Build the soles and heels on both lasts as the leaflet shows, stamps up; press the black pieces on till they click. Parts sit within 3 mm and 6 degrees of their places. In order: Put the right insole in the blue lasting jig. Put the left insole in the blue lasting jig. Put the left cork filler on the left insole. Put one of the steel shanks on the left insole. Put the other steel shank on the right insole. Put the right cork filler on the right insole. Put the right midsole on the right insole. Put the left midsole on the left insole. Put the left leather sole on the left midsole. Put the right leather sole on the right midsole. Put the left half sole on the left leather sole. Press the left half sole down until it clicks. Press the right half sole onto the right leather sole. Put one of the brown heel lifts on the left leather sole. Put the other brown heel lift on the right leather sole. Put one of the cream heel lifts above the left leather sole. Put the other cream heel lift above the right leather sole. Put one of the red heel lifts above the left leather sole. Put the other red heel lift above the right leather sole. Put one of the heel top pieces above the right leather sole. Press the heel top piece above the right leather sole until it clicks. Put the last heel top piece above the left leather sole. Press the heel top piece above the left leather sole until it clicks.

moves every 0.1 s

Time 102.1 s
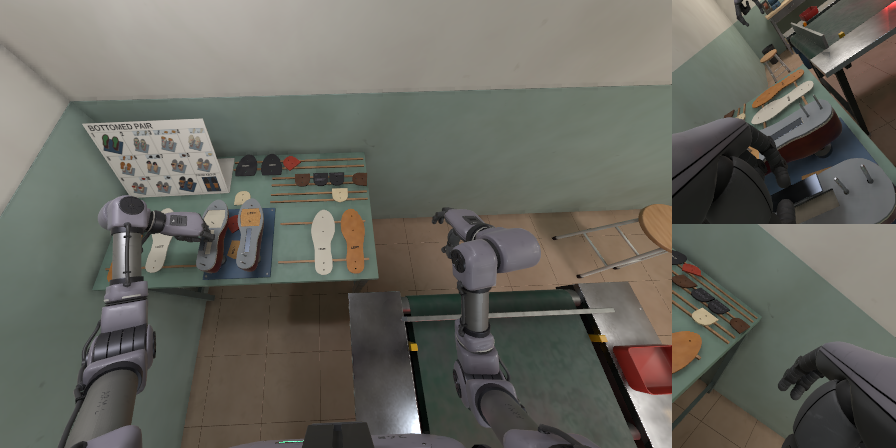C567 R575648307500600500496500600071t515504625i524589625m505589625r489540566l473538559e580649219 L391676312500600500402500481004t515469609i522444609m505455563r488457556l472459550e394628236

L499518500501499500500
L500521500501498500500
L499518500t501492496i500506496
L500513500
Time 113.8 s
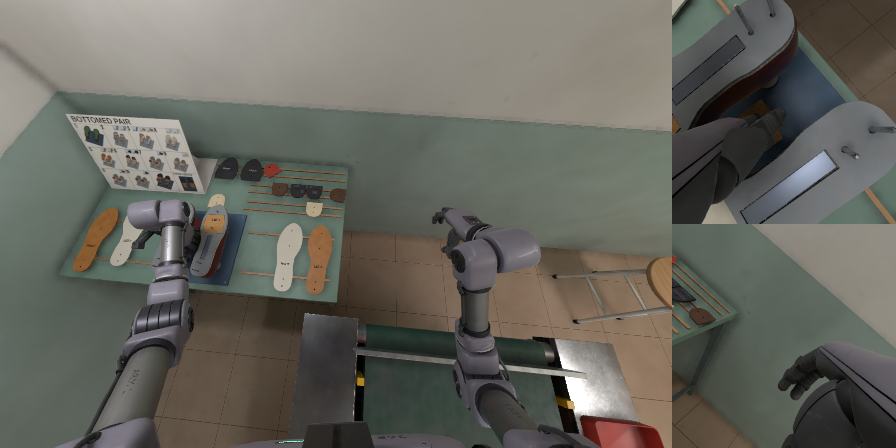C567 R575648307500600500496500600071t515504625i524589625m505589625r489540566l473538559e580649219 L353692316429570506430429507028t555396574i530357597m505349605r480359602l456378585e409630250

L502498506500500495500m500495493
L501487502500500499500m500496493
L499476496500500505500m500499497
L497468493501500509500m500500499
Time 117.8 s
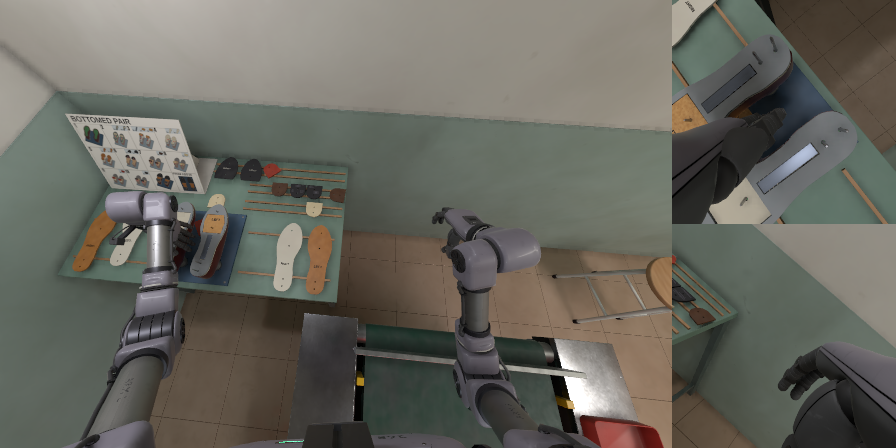C567 R575648307500600500496500600071t515504625i524589625m505589625r489540566l473538559e580649219 L352674313424565507436424506028t555396574i530357597m505350606r480358602l456378585e405632243

L498456497
L499465498
L499477498
L499489499
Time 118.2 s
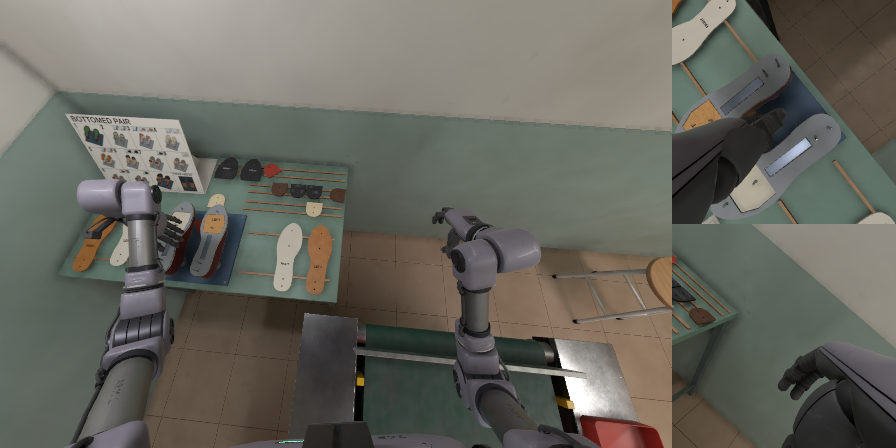C567 R575648307500600500496500600071t515504625i524589625m505589625r489540566l473538559e580649219 L352658312424564507436423506028t555396574i530357597m505350606r480358602l456378585e401629243

hold
L500500500
hold
B501500499
B507497493
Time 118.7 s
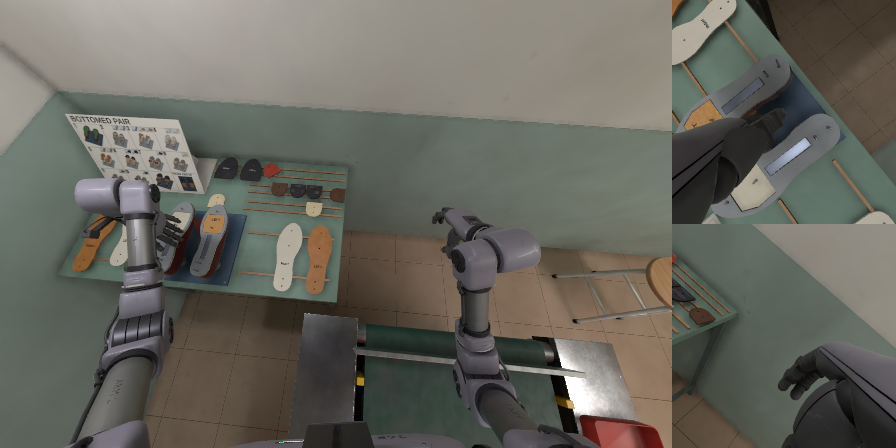C567 R575648307500600500496500600071t515504625i524589625m505589625r489540566l473538559e580649219 L352658312423564507436423506028t555396574i530357597m505350606r480358602l456378585e400629243

B519490482
B532483470
B544476459
B550472453
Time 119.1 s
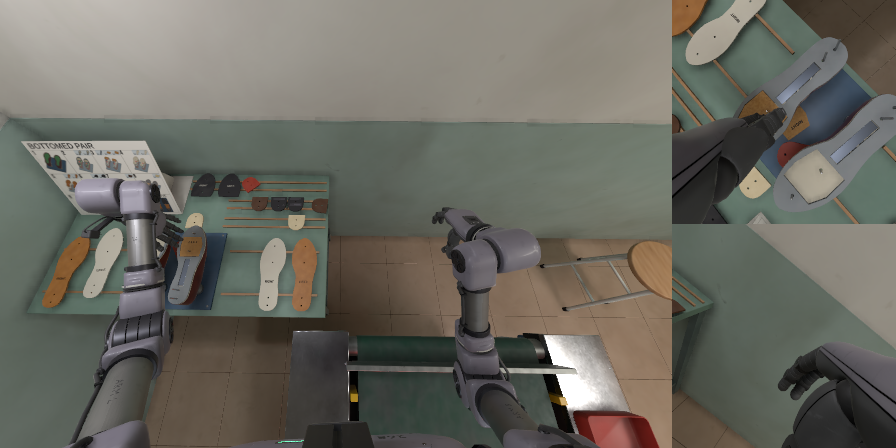C567 R575648307500600500496500600071t515504625i524589625m505589625r489540566l473538559e578649217 L352658312423564507436423506028t556396574i530357597m505350606r480358602l456378585e399629239

B553470450
B552471451
B546474456
B536480466
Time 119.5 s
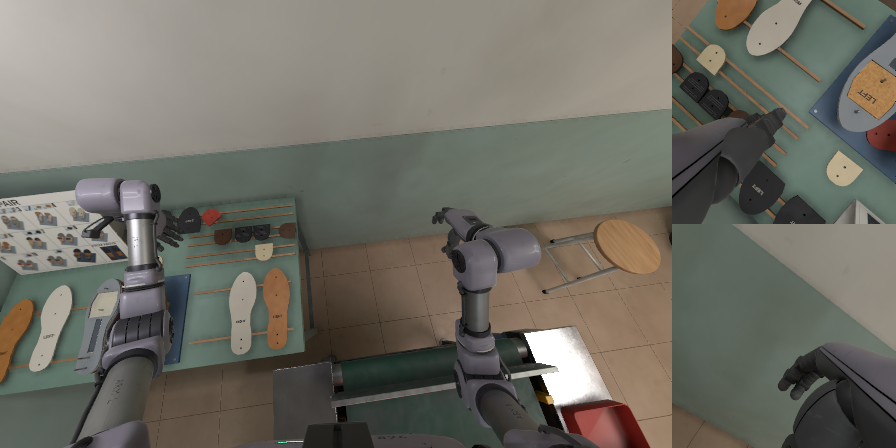C567 R575648307500600500496500600071t515504625i524589625m505589625r489540566l473538559e579649217 L352658313423564507436423506028t555396574i530357597m505350606r480358602l456378585e399629240

B525486476
B512494489
hold
hold
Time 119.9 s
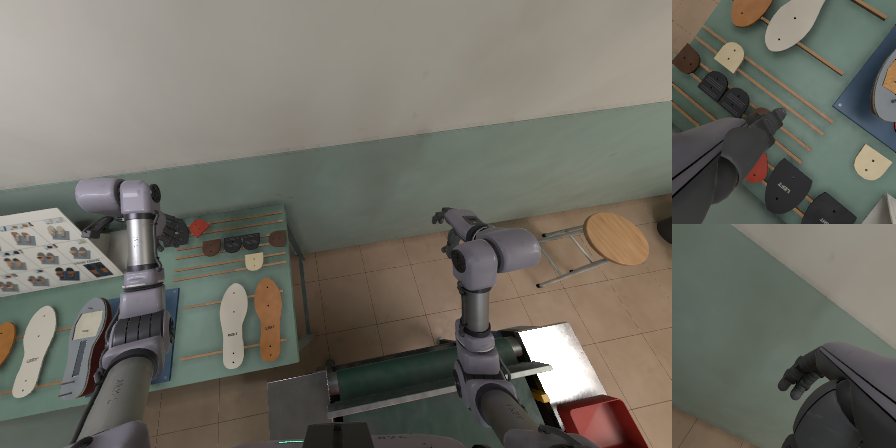C567 R575648307500600500496500600071t515504625i524589625m505589625r489540566l473538559e580649219 L352658312423564507436423506028t555396574i530357597m505350606r480358602l456378585e401629244

hold
hold
hold
hold
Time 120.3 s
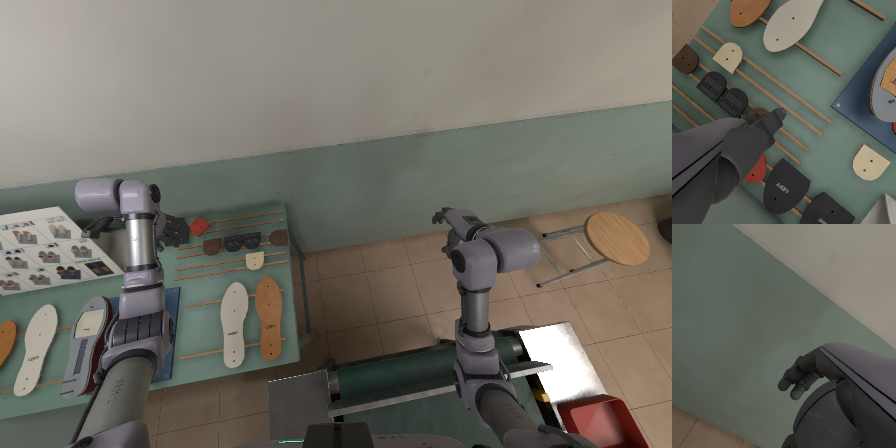C567 R575648307500600500496500600071t515504625i524589625m505589625r489540566l473538559e580649219 L352658312423564507436423506028t555396574i530357597m505350606r480358602l456378585e401629243

hold
hold
L501503498504496498500
L503507496510491497500
L504511494515485495500
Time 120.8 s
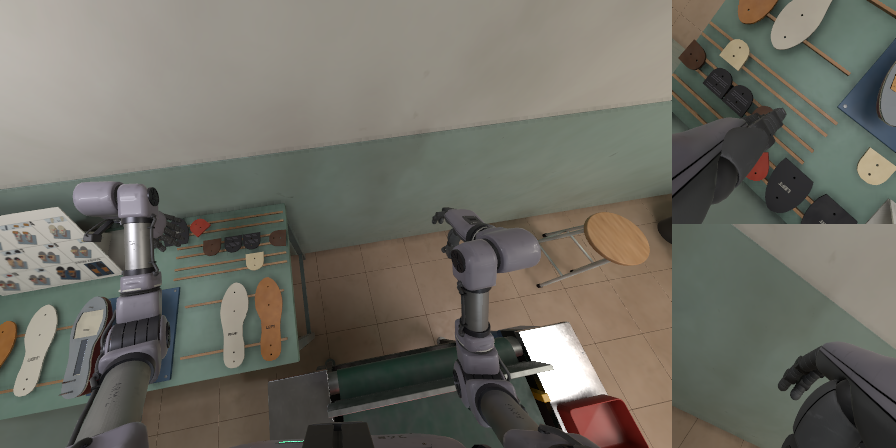C567 R575648307500600500496500600071t515504625i524589625m505589625r489540566l473538559e580649219 L352660312424565507435424497028t555396574i530357597m505350606r480358602l456378585e399630239

L506515492519480494500
L506516492521478493500
L507517492522477493500
L507517492522476493500
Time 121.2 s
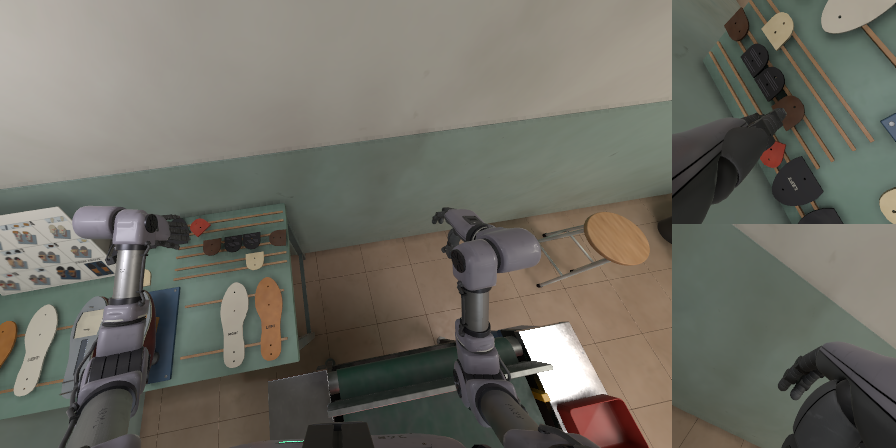C567 R575648307500600500496500600071t515504625i524589625m505589625r489540566l473538559e580649219 L355666308429570503436437457028t555396574i530357597m505350606r480358602l456378585e391631223

L507517491522476493500
L506517491521476494500
L506517491520475494500
L507517492520474494500
